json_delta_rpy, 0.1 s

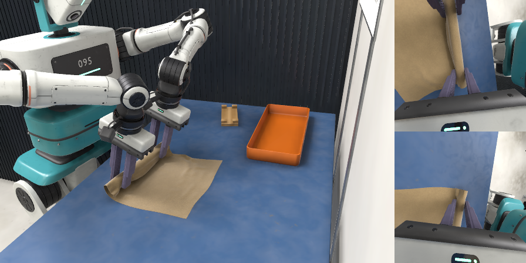R 380 -141 38, -31 -3 -95, -95 -7 31, 27. L 370 20 36, -30 -1 -95, -95 -6 30, 27. Base. Camera 939 -599 515, -50 73 -45, 84 54 -5

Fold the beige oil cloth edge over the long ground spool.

{"right": {"position": {"x": 4.8, "y": 0.4, "z": 3.7}, "rotation": {"roll": -0.1, "pitch": 3.9, "yaw": -0.1}, "grip": 0.00}, "left": {"position": {"x": 5.0, "y": 0.4, "z": 3.1}, "rotation": {"roll": -0.1, "pitch": 4.0, "yaw": 0.1}, "grip": 0.13}}
